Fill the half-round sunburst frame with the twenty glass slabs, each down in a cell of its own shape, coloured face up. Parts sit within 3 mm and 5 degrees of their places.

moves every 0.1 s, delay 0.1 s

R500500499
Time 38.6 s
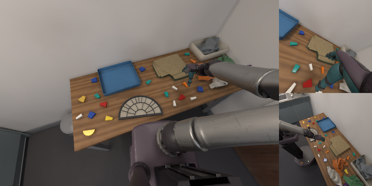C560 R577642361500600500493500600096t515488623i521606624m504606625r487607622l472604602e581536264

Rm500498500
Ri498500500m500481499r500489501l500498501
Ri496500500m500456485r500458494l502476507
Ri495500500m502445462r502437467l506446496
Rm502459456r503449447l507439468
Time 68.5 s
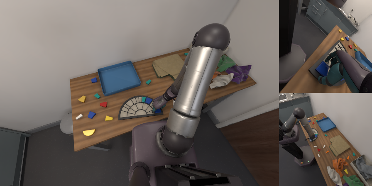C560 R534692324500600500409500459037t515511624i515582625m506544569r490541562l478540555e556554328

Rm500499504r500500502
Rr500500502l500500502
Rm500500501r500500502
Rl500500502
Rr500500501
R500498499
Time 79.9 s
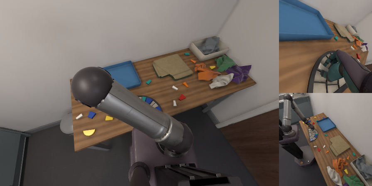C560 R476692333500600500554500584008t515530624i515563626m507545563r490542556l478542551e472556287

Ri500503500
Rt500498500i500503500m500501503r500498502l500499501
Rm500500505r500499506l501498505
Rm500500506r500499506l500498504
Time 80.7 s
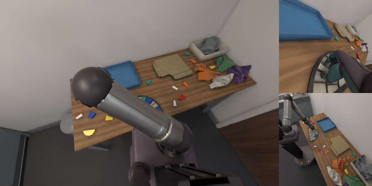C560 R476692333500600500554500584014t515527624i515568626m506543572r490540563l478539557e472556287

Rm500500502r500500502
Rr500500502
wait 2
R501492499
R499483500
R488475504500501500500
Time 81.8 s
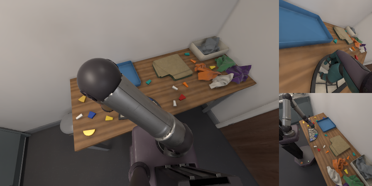C560 R469684335500600501555499583019t515523624i516570626m506543574r490540566l478539559e478550289

R426491527499504500500e486523518
R423495527499504501500
R423498527500504501500
R425500526500504501500
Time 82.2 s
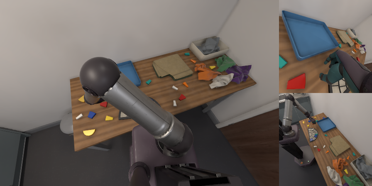C560 R447680344501600500559499581021t515522624i516572626m506543574r490540566l478539559e475555294

R430503525500504500500e473549516
R441511521500503501500e474551513
R453518516500503501500e477550510
R467521511e482543507
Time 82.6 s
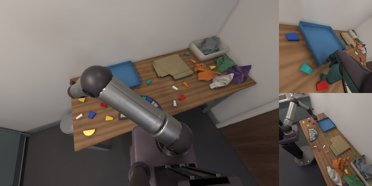C560 R425681352501600500562500578021t515522624i516572626m506543574r490540566l478539559e468570299

R478518508
R488512504
R495506502
hold
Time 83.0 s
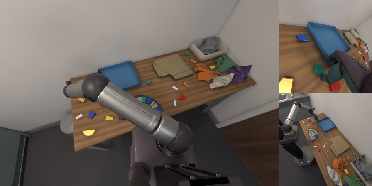C560 R416687355500600500564500577021t515522624i516572626m506543574r490540566l478539559e463581301

hold
hold
R501504499
R501510499
R501514499
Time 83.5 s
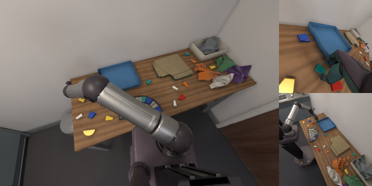C560 R415688356500600500564500577021t515522624i516572626m506543574r490540566l478539559e463582301

R501515500t500502500i499498500
R501512500i499499500
R501508500t500505500i500494500
R501505499t500505500i500494500
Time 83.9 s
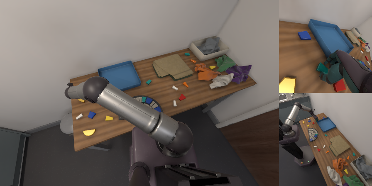C560 R415693356500600500563500577019t515523624i515571626m506543574r490540566l478539559e462585302

Ri500493500
Rt500499500i500498499
Rt501505499i501493498m500500499r500500499
Rt501511497i502488496m500500497r500500497l501501498
Rt501515496i502486496
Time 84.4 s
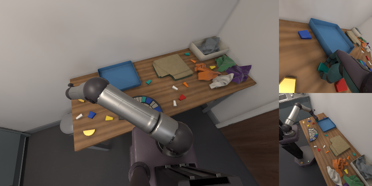C560 R415694356500600500563500577014t515525624i515566625m506543574r490540566l478539559e462586302

R501498499m500500497r500500497l501501497
R501495499m500500497r500500497
R502488499m500500497l500500498
R504479499500501500500m500500497r500500497l500500498
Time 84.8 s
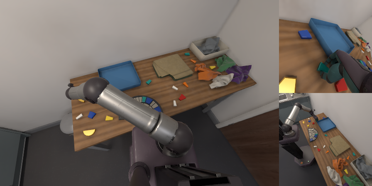C560 R415694356500600500563500577012t515527624i515565625m506544570r490540562l479540556e462586302

R513465498500502500500
R525455496499504500500m500500497r500501497l500501498e517457495
R548461492498508500500e523448495
R569474489498512500500m500500497r500501498l500501498e528448497
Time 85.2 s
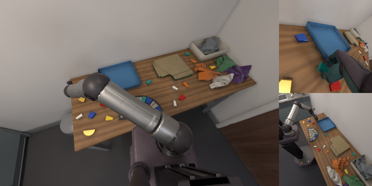C560 R418686355500600500565500576012t515527624i515565625m506544567r490540559l479540554e465578302

R585488488497515501500e531452500
R592495487497517501500m500501498r499501498l500501498e533457502
R595497486497517501500e533461502
R596499485497517501500e533466503
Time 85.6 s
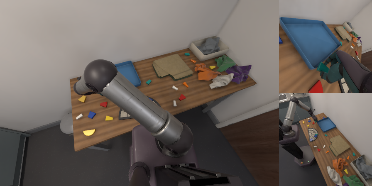C560 R441680352499600497575503566012t515527624i515565625m507544564r490541557l478541552e474562301

R595503485497517501500e531472504
R591507485497516501500e527479506
R581513487497514501500e520488509
R568517489497512500500e512496511
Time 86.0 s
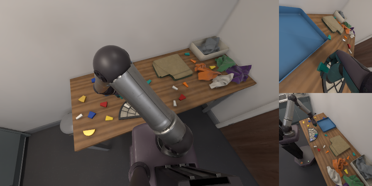C560 R470680348496600495585506552013t515527624i515565625m507545563r490542556l478542551e484552302

R551518492498509500500
R535516494499506500500
R521511496
R511505497500502500500
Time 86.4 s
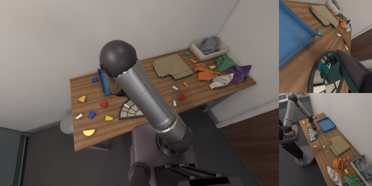C560 R487686345495600493591508542013t515527624i515565625m507545563r490542556l478542551e486551305

hold
R502500499
hold
hold
R501504499
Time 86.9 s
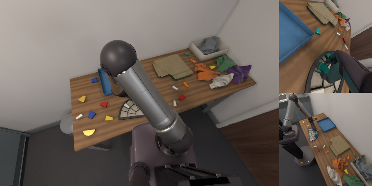C560 R490687344495600493591508540013t515527624i515565625m507545563r490542556l478542551e486552306

R501509500
R501511500
R501510500500500500500
R502506501
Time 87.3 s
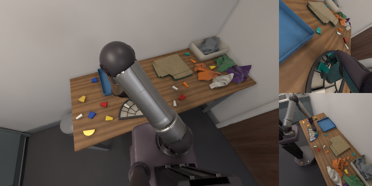C560 R490690344495600493591507540013t515527624i515565625m507545563r490542556l478542551e485554307

R503504502501500499500
R502502501504500497500
R500502499508500495500
R499502498507500495500
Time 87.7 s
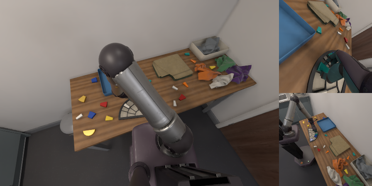C560 R491692345496600494591506540013t515527624i515565625m507545563r490542556l478542551e484556308

Rt501510498i502490498m500500499r500501500
R500500499t500503499i500497499m500500499
Rt500499500i500501500m500500501r500499500
Rt500497500i500503500m500500501r500499500
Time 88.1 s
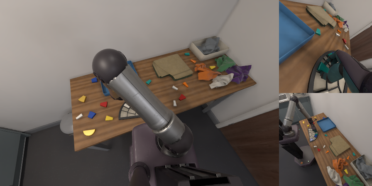C560 R490692345500600500592500540013t515527624i515565625m507545563r490542556l478542551e480558305

Rt500496500i500504500
hold
Ri500503500m500499502r500500502l500499501
Rm500499505r500501504l500498504
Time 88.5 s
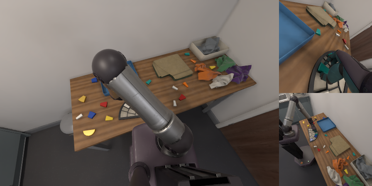C560 R490692345500600500592500540019t515523624i515569625m507545564r490541556l478542551e479558305

Rm500499507r500499504l500499503
Ri500501500m500500506r500499503l501499505
Rm500500505r500497504
Rm500500502l500500503
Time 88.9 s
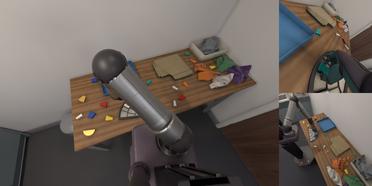C560 R490692345500600500592500540020t515522624i515571625m507543570r490541560l478540555e479558305

Rm500500502r500500502l500500502
Rr500500502
hold
R501498499r500500502l501500501
R501490499r500501501
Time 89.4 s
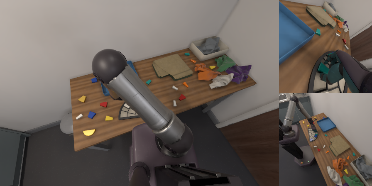C560 R490692345500600500592500540020t515522624i515572625m507543573r490539565l478540559e479558305

R497481498t500493500i500506500r500501501l500499501e507487490
R484472493500498500500t500489500i500510500
R467468488500496500500
R446470481500494500500
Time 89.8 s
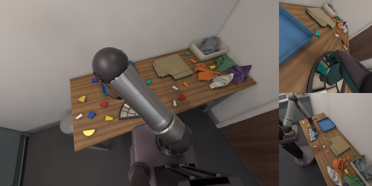C560 R489688344500600500591500541029t515517624i515577625m507543574r490540566l478539560e481554302

R430477476500492500500e491495477
R420485472500491500500e482505478
R415492470500490500500e475514480
R413497469500490500500e472520483
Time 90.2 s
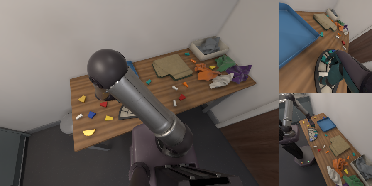C560 R470680339501600500588499547036t514511624i515582625m507543574r490540566l478539560e480551295

R413499470500489501500e470525484
R412499469500489501500
R412499469500489501500e472534493
R413499469500490501500
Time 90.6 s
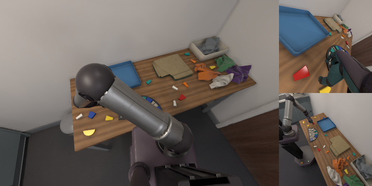C560 R442679330501600500582499557036t514511624i515582625m507543574r490540566l478539560e471558290

R413500470500490501500
R415504471500490501500
R418508472500491501500
R428514475500492501500
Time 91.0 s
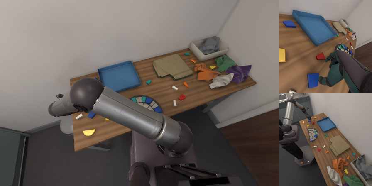C560 R414679321501600500575499566036t514511624i515582625m507543574r490540566l478539560e462571288

R440518479500493501500e473565480
R458520485500495501500
R472520489500496501500
R485514494
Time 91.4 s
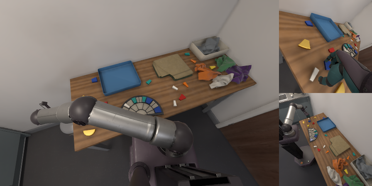C560 R394684314501600500570500571036t514511624i515582625m507543574r490540566l478539560e454591283

hold
hold
hold
hold
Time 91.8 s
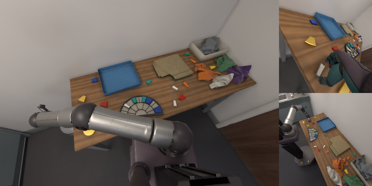C560 R390688313500600500568500573036t514511624i515582625m507543574r490540566l478539560e452597281

hold
R501504499
R501509499
R501514499e500515504
R502515499t501502500i500499500e499516506
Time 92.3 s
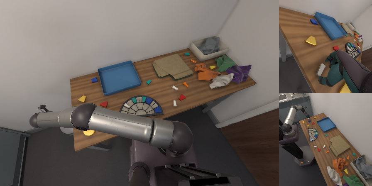C560 R390690312500600500568500573036t514511624i515582625m507543574r490540566l478539560e452598281

R502513500t501506500i501495500r500501499l501500499e499515504
R502509500i500495500r500501500l501500500
Rt500505500i500495500
R501502500t500503500i500495500r500500501
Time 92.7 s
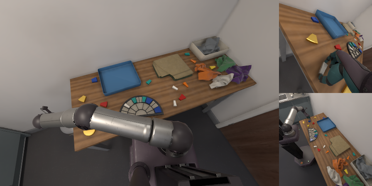C560 R390694312500600500568500573029t515516624i515578625m507543574r490540565l479539559e452602283

Rt500499500i500499500
Rt500505500i500494499r500500499l500500499
Rt501511499i501489498m500500497r500500497l500500497
Rt501515498i501486498l501500497
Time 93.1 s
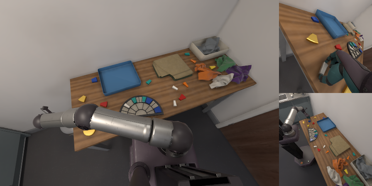C560 R390694313500600500568500573028t515517624i515576625m507543574r490540565l479539559e451602283

R501498499m500500497r500500497
R502496499t501515498i502485498m500500497r500500497l501501497
R502490499m500500497
R504482500m500500497r500500497l500500498
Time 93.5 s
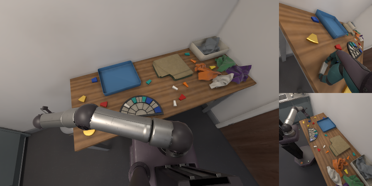C560 R390694312500600500568500573026t515518624i515575626m507544569r490540561l479539555e452602283

R511474503501498500500m500500497r500500497l500500498
R521469506501495501500
R537468511501492501500t501515497m500500497r500501497l500501498
R551471515500489502500
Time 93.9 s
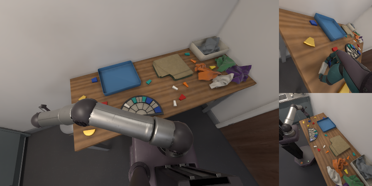C560 R393686314500600501566500575026t515518624i516575626m507544566r491540558l479540553e453593284

R566478519501486502500e535423512
R576485521501483502500i501485497m500501498r499501499l500501499e540428510
R583491523501482501500e541436507
R587495524500482501500e542444506
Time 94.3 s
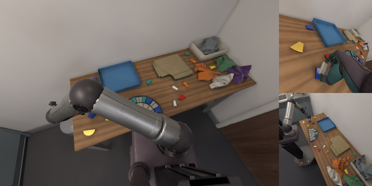C560 R412680320497600501554501584026t515518624i515575626m507544563r490541557l479541551e463569288

R588498525500481502500m500501500r500502499e541451504
R588499525500481502500e538458501
R588499524500481502500e535464499
R586499523500482502500e530471497
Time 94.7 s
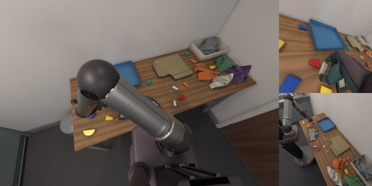C560 R438679328494600501535501594027t515518624i515575626m507545563r490543556l478541551e476553290

R579500520500483501500e524478497
R569500517499485501500e519484499
R558500514499488501500
R550500512499490501500
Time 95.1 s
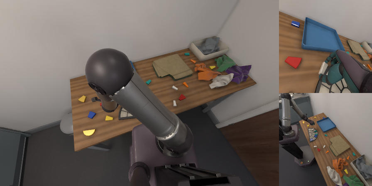C560 R462679335492600500518501598027t515518624i515575626m507545563r490543556l478541551e484545289

R546500511499491501500
R545500512500490501500
R547501513500490501500
R549503514500489501500
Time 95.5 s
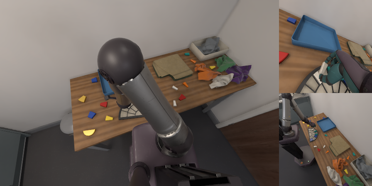C560 R476680339491600499507502600027t515518624i515575626m507545563r490543556l478541551e490542294

R550507514500488502500
R550510514499488502500
R547514512499489502500
R541516511499490502500
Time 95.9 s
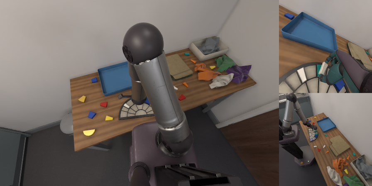C560 R491682344490599497495503600027t515518624i515575626m507545563r490543556l478541551e503542308

R532515508500492502500
R523513505
R514508503500497501500
hold
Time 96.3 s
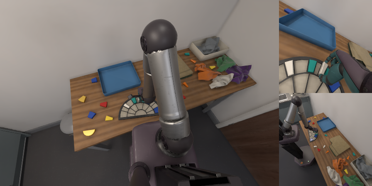C560 R501687346489599495487503599027t515518624i515575626m507545563r490543556l478541551e514547320

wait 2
R501500499
hold
R501501499
R501505499
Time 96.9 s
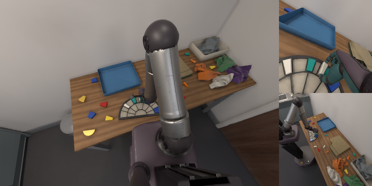C560 R502688347489599495486503599027t515518624i515575626m507545563r490543556l478541551e516548322

R501509499
R501511499
R501509500
R502506500
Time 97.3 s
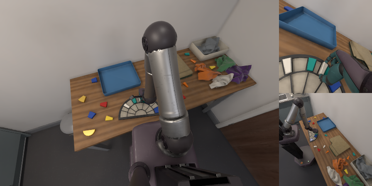C560 R502690347489599495486503599027t515518624i515575626m507545563r490543556l478541551e515550324

R503504501501501499500
R502503500503501494500
R499503499505500489500
R498502498505500489500
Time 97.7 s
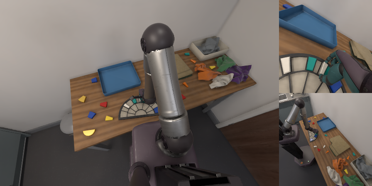C560 R502692347490599496487503599027t515518624i515575626m507545563r490543556l478541551e513553326

Rt500511498i501489498
R500500499t500504500i501496500
Rt500499500i500501500
Rt500497500i500504500
